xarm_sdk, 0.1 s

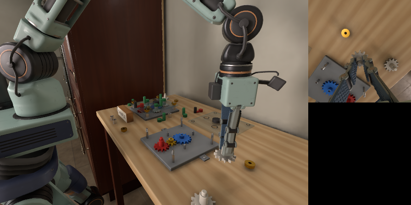R 406 -393 88, 1 0 -100, -64 -77 0, 17. Base. Camera 61 -583 332, 52 79 -32, 82 -56 -4
arm.set_servo_cartesian([406.2, -392.5, 88.1, -180.0, -0.4, -39.9])
arm.set_gripper_position(104)
base.move(0.0, 0.0, 0.0)

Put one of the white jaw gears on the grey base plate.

arm.set_servo_cartesian([427.7, -340.9, 103.9, -180.0, 0.1, -37.5])
arm.set_gripper_position(58)
base.move(-0.1, -0.2, 0.0)
